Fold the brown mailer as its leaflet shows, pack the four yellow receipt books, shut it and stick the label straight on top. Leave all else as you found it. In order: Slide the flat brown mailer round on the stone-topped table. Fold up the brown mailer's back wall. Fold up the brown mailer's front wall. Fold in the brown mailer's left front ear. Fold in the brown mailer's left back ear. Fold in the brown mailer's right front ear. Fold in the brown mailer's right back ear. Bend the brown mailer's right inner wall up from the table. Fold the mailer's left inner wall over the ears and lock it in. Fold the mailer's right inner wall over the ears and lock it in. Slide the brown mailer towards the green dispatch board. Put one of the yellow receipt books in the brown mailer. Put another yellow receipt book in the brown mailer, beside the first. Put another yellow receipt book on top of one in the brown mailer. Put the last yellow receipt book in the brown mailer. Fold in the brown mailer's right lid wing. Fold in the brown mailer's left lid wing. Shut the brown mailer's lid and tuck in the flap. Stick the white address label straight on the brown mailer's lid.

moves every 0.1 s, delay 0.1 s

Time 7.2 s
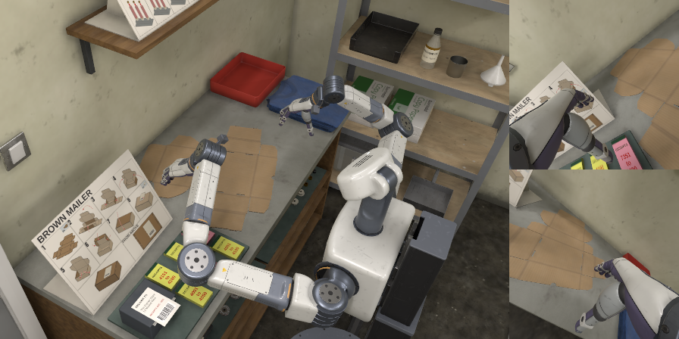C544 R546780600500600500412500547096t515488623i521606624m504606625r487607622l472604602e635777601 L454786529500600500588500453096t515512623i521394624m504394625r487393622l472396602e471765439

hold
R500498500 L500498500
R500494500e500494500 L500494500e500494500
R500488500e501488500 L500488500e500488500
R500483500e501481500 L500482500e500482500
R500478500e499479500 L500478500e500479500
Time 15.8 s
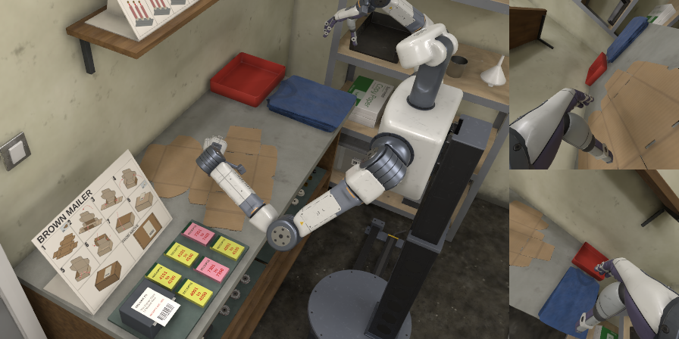C544 R586730674500600500412500548096t515488623i521606624m504606625r487607622l472604602e676728675 L474802572478589539472532409096t515512623i521394624m504394625r487393622l472396602e534789483

L491522474502501511500e516512486
L493518478501500509500e514509489
L495514482501500507500e511507491
L496509488500500505500e507504494
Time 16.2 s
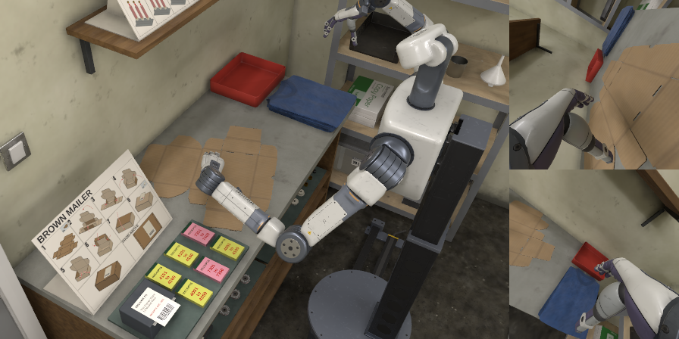C544 R586730674500600500412500548096t515488623i521606624m504606625r487607622l472604602e676728675 L470809563467585541467531411096t515512623i521394624m504394625r487393622l472396602e540793478

L498505493
L499501498500500501500
hold
hold
hold
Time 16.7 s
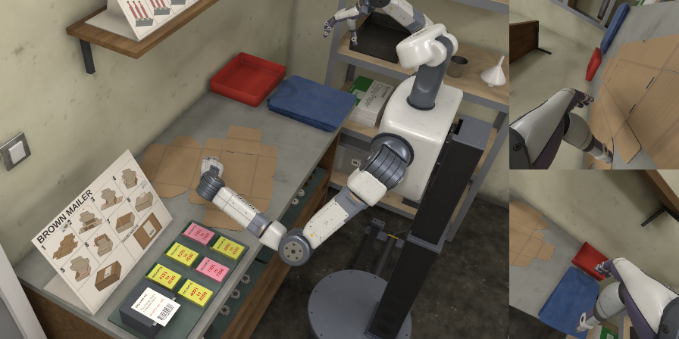C544 R586730674500600500412500548096t515488623i521606624m504606625r487607622l472604602e675728675 L469811562465584542467530411096t515512623i521394624m504394625r487393622l472396602e541793477

R499500499
R495502497497500501500
R490504493494500503500
R484506489490500504500
R478508485486500506500
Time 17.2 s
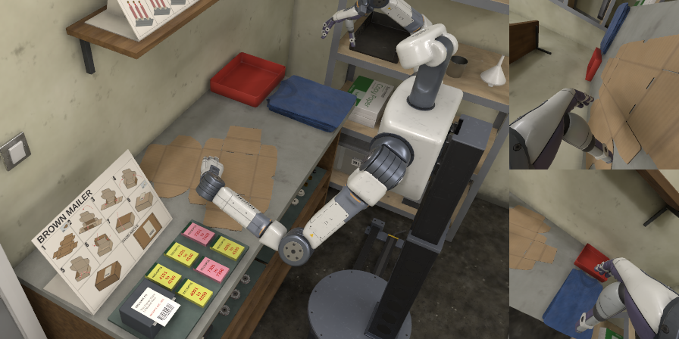C544 R583731672497600493412500548096t515488623i521606624m504606625r487607622l472604602e674729675 L469811562465584542467530411096t515512623i521394624m504394625r487393622l472396602e541793478

R472509479482501507500
R467510475477502507500
R463509470472502508500
R460509467467504508500
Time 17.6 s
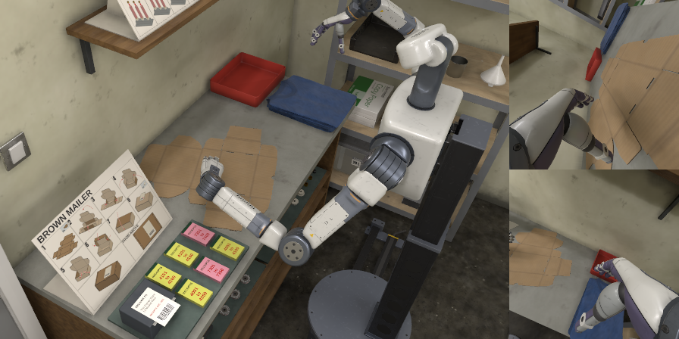C544 R570735662486593465413505548096t515488623i521606624m504606625r487607622l472604602e668733677 L469811562465584542467530411096t515512623i521394624m504394625r487393622l472396602e541793478

R458507463462506508500
R457505462457507506500e479520501
R456502463451509504500e479522500
R455500467446511501500
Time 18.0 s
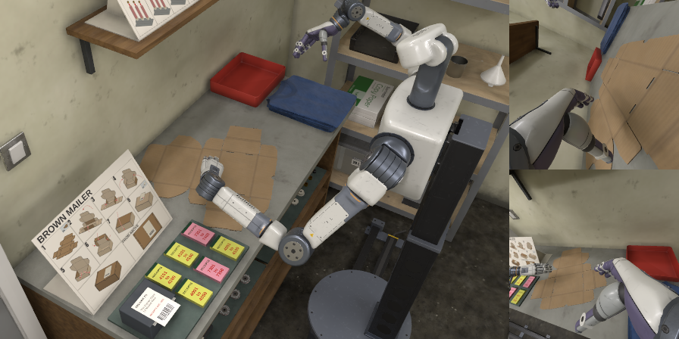C544 R552735646473558423416524548096t515488623i521606624m504606625r487607622l472604602e660741678 L469811562465584542467530411096t515512623i521394624m504394625r487393622l472396602e541793478

R454500473441513498500
R453500481436515494500
R453503492432516490500
R453511503428517487500
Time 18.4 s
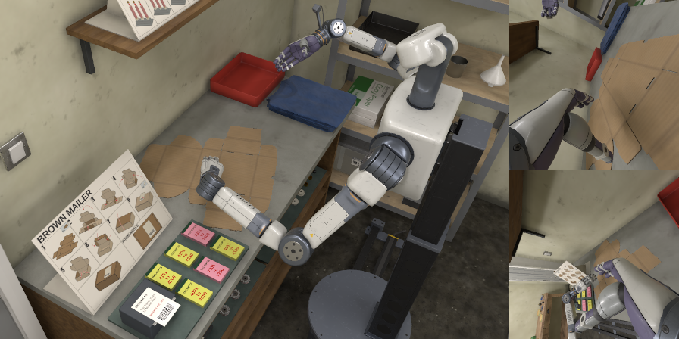C544 R533733638457485411425561526096t515488623i521606624m504606625r487607622l472604602e650755675 L469811562465584542467530411096t515512623i521394624m504394625r487393622l472396602e541793478

R453522515425518483500
R458525522424517481500
R465516524426512483500
R471510524427507485500
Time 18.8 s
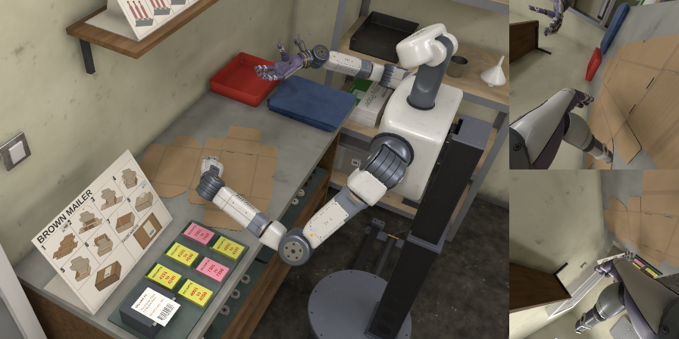C544 R516738648434431471440572466096t515488623i521606624m504606625r487607622l472604602e643771668 L469811562465584541467530411096t515512623i521394624m504394625r487393622l472396602e541793478

R474513524426504486500
R476524523425503487500
R477534521423502487500
R479545517421501488500
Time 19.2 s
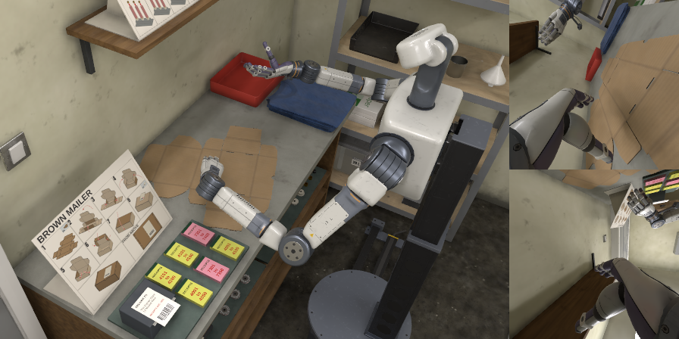C544 R506747660424450541444517419096t515488623i521606624m504606625r487607622l472604602e636783659 L469811562465584542467530411096t515512623i521394624m504394625r487393622l472396602e541793478

R482552511421500490500
R485559502423500491500e488531463
R488558494423500493500e489526465
R488542488424500497500e486522466
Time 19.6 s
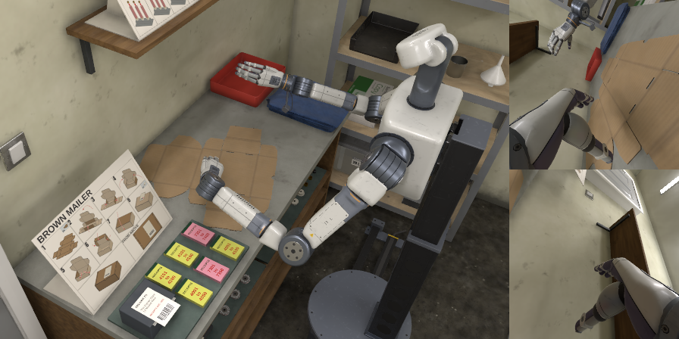C544 R500768663422509562443449436096t515488623i521606624m504606625r487607622l472604602e632792649 L469811562465584542467530411096t515512623i521394624m504394625r487393622l472396602e541793478

R488526483425499502500e483519464
R487516481429500503500e482516465
R490522487445504497500e483511470
R494532493462508488500
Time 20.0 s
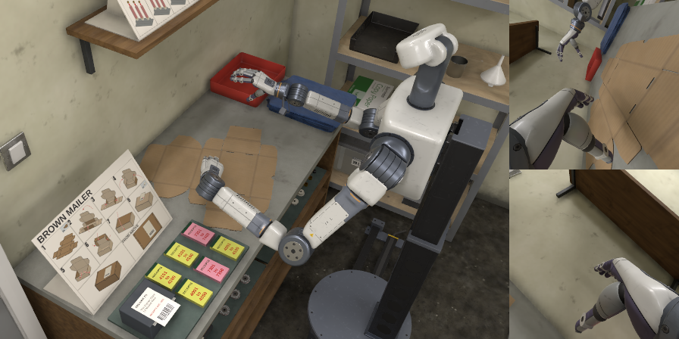C544 R495781656420554527446416508096t515488623i521606624m504606625r487607622l472604602e625800636 L469811562465584542467530411096t515512623i521394624m504394625r487393622l472396602e541793478

R499539496474509481500
R503540493479507479500
R506538488480506479500e488502484
R507534485482504481500e488502483
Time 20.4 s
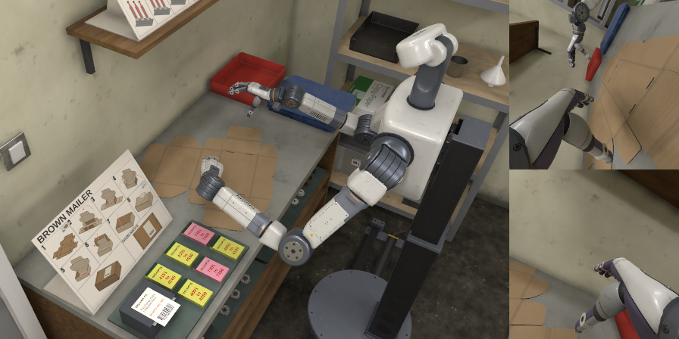C544 R496799652440580507430444545096t515488623i521606624m504606625r487607622l472604602e619802626 L469811562465584542467530411096t515512623i521394624m504394625r487393622l472396602e541793478

R509530482483503482500e489502484
R510526482486502483500e490501488
R512519490495501483500e491499493
R514511501505498484500e493497499
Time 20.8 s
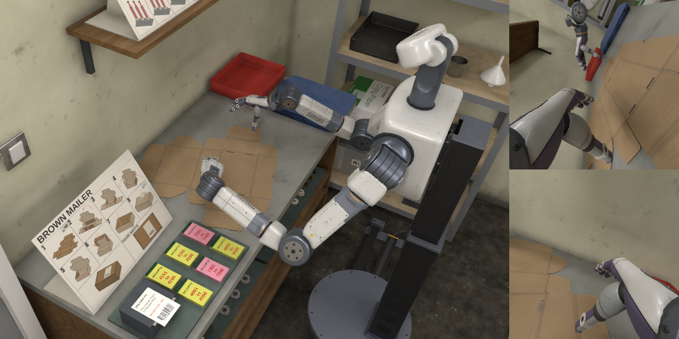C544 R500810645460591493422471555096t515488623i521606624m504606625r487607622l472604602e615803621 L469811562465584542467530411096t515512623i521394624m504394625r487393622l472396602e541793478

R515505507511497484500e494496503
R514503508511497486500e495497503
R512502508510497489500e496497503
R509501507507497491500e497498502
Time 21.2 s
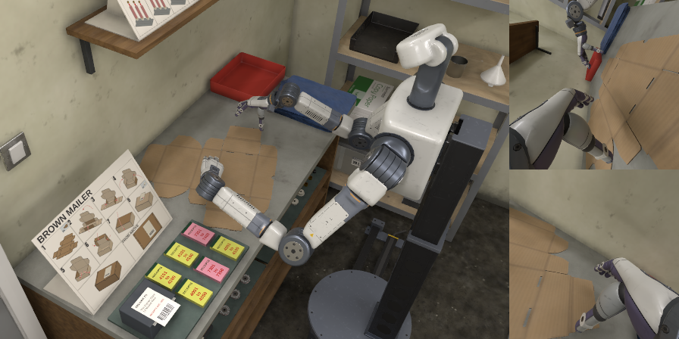C544 R506812648478598504415479549096t515488623i521606624m504606625r487607622l472604602e613802622 L469811562465584542467530411096t515512623i521394624m504394625r487393622l472396602e541793478

R507500505505498494500
R504500502503499496500
hold
hold
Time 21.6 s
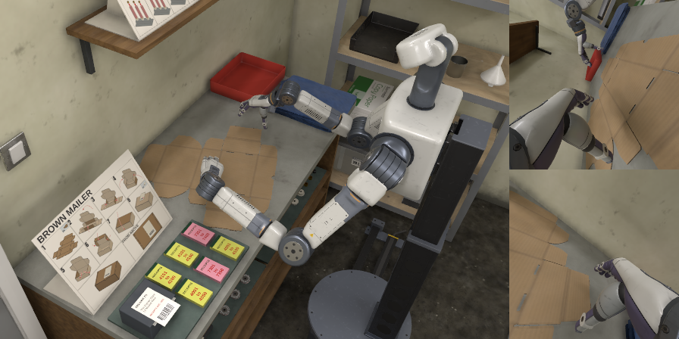C544 R509812649485598508413483546096t515488623i521606624m504606625r487607622l472604602e612801623 L469811562465584542467530411096t515512623i521394624m504394625r487393622l472396602e541793478

hold
R500520500e510500511 L500509500t500497501i500501500m500501500r500503500l500502501
R500538500e517499520 L501518500t500490503i500505502m500503501r500505500l500503502
R502545501e517501516 L502525501t500496501i500502501m500502500
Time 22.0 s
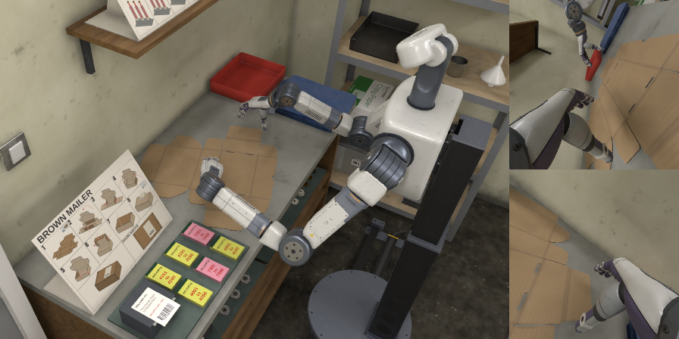C544 R509819649485599509413483546096t515488623i521606624m504606625r487607622l472604602e616801626 L469814562465584542467530411096t515509624i521396625m504395626r488396622l472397603e542794478

R501535501e511502505 L501526501t500486503i500508502m500506500r500504500l500503502
R500524500 L500528500t500500499i500503500m500503499
R500517500 L500529499t500499500i500499500m500499500
R500513499 L501524500t500490501i500501500m500502501
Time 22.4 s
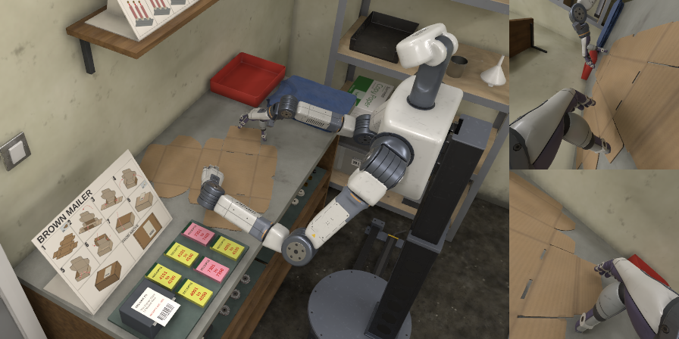C544 R509830650485598508413483546096t515488623i521606624m504606625r487607622l472604602e619802627 L470825562465584542467530411086t515502625i521404627m504399625r488400622l472400605e544796480

R500511500e502500504 L501517500t500501500i500495499m500502500
R500508500e502499505 L500513500t500492501i500499500m500505500
L499512500t500486500i500502500m500506500
L499511500i500505501
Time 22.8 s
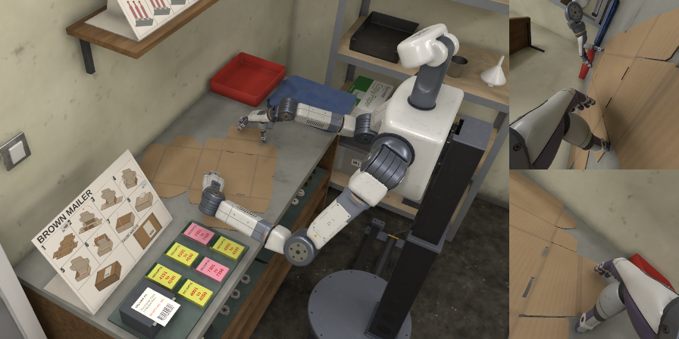C544 R509831649485599508413483546096t515488623i521606624m504606625r487607622l472604602e618801628 L470829561464584541467530411076t513495626i521404627m504403626r488400622l472400605e545797480

L499510502500501499500t502512498i500497498m500497500
L499508503t505519498i500494498
Rt502499500 Lt507522497
Lt508521496
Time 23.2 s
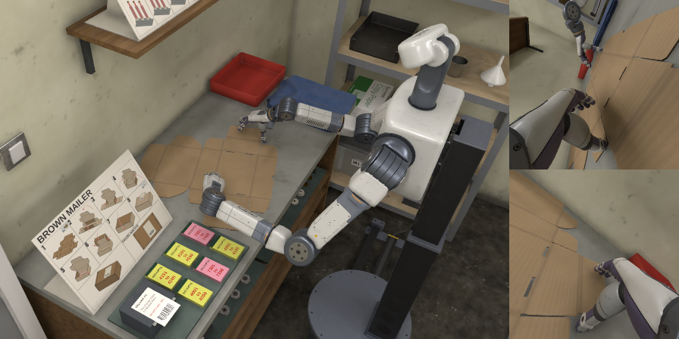C544 R509831649485599508413483546096t515488623i521606624m504606625r487607622l472604602e618801629 L470829562464584541466530411079t510495626i521402626m504401626r488400622l472400605e545797480

L496505498t510520496
L496498497t510521495
L497495497t511519495
L498494498t510512496
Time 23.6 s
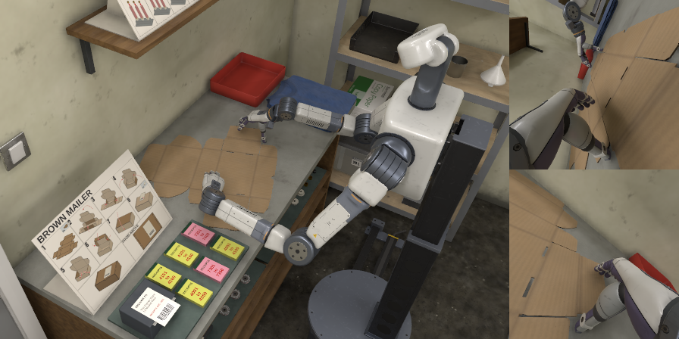C544 R508831649486599507413484546096t514487623i521606624m504606625r487607622l472604602e618801629 L470828562464584541466529411096t517515622i521401626m504400626r488400622l472400605e545797480

L498497499t506504498
R502507500 L497501499t500497501
Rt502501501 L497505499t495489503
L498508499t496489504
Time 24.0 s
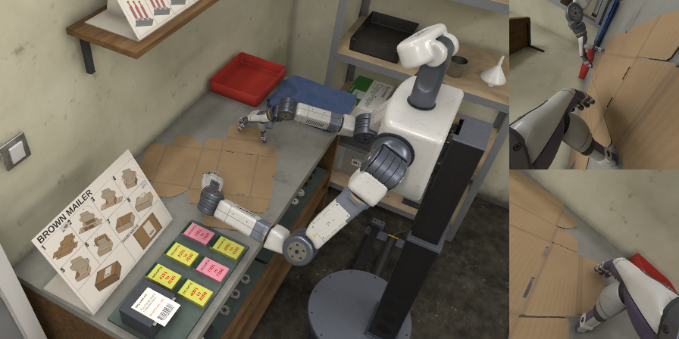C544 R508831649485599507413484546096t514487623i521606624m504606625r487607622l472604602e618801629 L469828561465584542466530411096t521517621i521401626m504400626r488400622l472400605e544797480

L499509500t498489503
Lt498489503
Rt502500500 Lt498489502
Lt499488502
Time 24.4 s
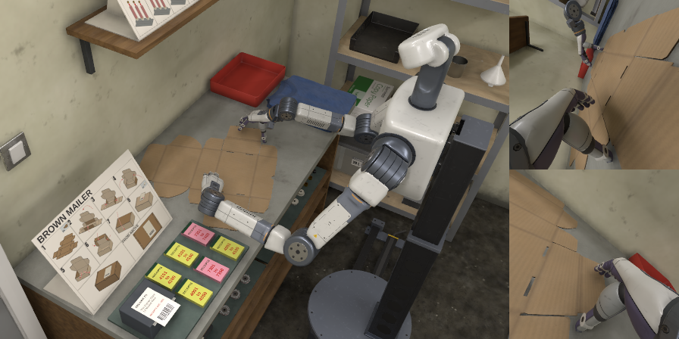C544 R509831649485599508413483546096t515488623i521606624m504606625r487607622l472604602e618801629 L469829560464584541467529410095t514510623i521401626m504400626r488400622l472400605e545797480

Lt501490502
R500507500 Lt503491502
R497505498 L502502505
R493502495 L505500508t505493502
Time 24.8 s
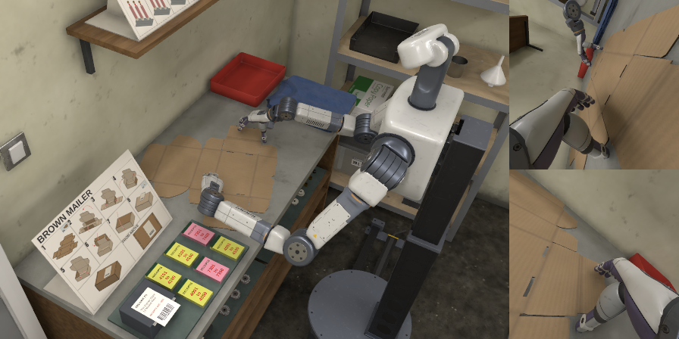C544 R509831649486599508413484546096t514487623i521606624m504606625r487607622l472604602e618801629 L469829561464584541466529410088t511503625i521401626m504400626r488400622l472400605e545797480

R493500495e497499499 L507499509t505496501
R497499495t504502501e500498503 L508498507t505498501
R508499496t504502501e509501505 L510499506t505500500
R518499495t503502501 L511500507t504502500
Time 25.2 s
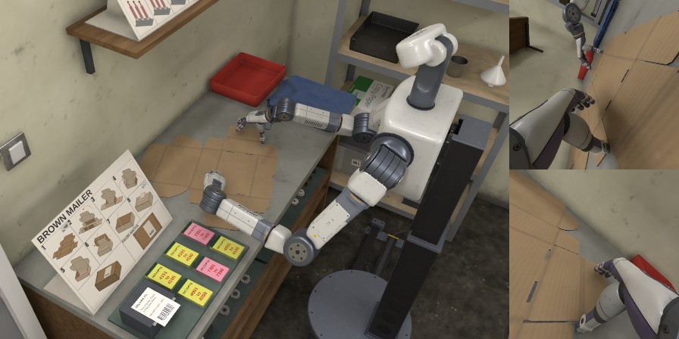C544 R508831648485599508413483546096t516488623i521606624m504606625r487607622l472604602e618801629 L472828564465584541466530411085t515500626i521401626m504400626r488400622l472400605e546798480

R529500494 L512500507t503503499
R535501493 L512500507
R536501492t500499499 L512501507t503501500
R534501492t499498499 L512501507t503501500
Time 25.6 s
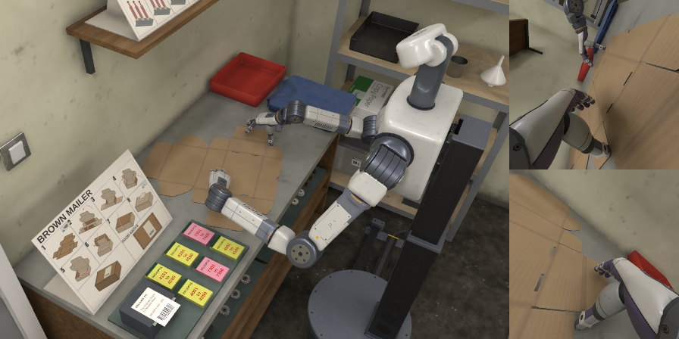C544 R518830645485598508413483546096t517490624i521606624m504606625r487607622l472604602e627803629 L476828566465584541466530411089t515504624i521401626m504400626r488400622l472400605e548799480

R532501492t499497499 L512501507
R530501492t499497499 L511501507
R530500492 L511501508
R531500492t500498499 L512501508
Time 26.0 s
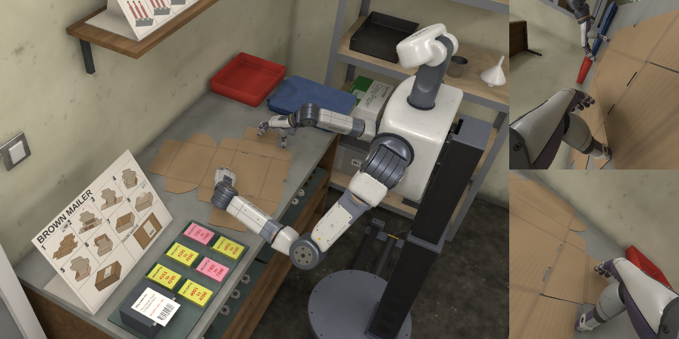C544 R530830641484598508413482546096t516488623i521606624m504606625r487607622l472604602e639806629 L480828568465584541466530411092t515507624i521401626m504400626r488400622l472400605e550800479

R531501491t500498499 L513501508
R531501491t500499499 L514501508t504497501
R533501490t500500499 L515501510
R533500490t502501500e533497500 L515501510t504496501
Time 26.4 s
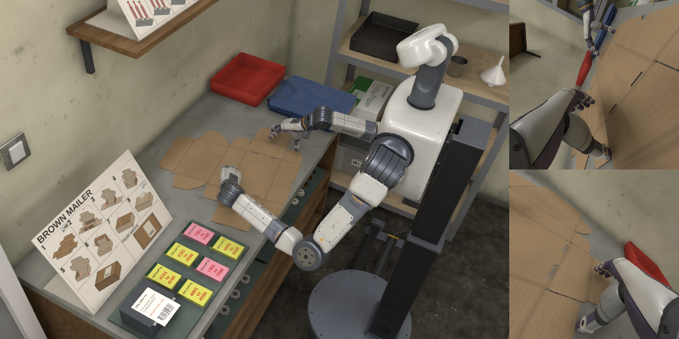C544 R543831637485598508413482546096t515488622i521606624m504606625r487607622l472604602e651807627 L486828571465584541466530411092t515507624i521401626m504400626r488400622l472400605e553802479

R526500492t503502501 L512501508
R516500495t503504502 L507501506
R507501497t502505501 L503501503t504496501
hold
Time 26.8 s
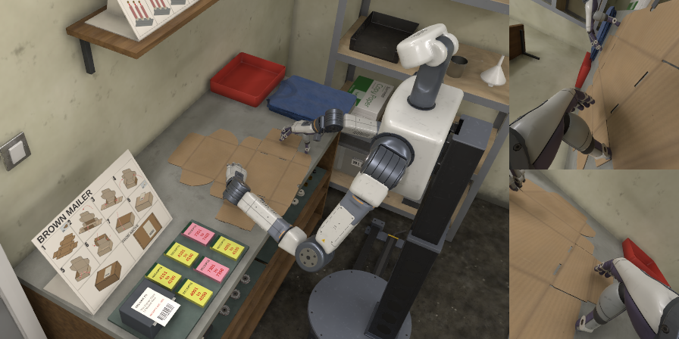C544 R552830634484598508413482546096t515491623i521606624m504606625r487607622l472604602e661806627 L490828574465584541466530411092t514507624i521401626m504400626r488400622l472400605e555803479

R501501500t502501500 L499501500t505495502
R502499501 L498500500
R506492502 L494493499t505494502
R508485503 L492487498t504495501
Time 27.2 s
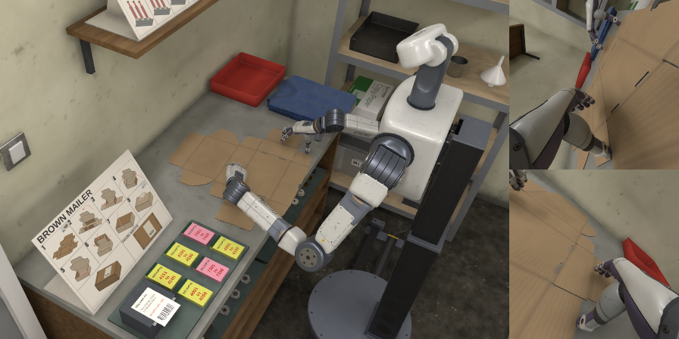C544 R553830634485598508413483546096t516493623i521606624m504606625r487607622l472604602e662805627 L489828574465584541466530411090t516506625i521401626m504400626r488400622l472400605e555803479

R506487503t500498500 L492487498t501498500
Rt498496500 Lt497503499
Rt498496500 Lt496504499
R500500500 Lt497503499
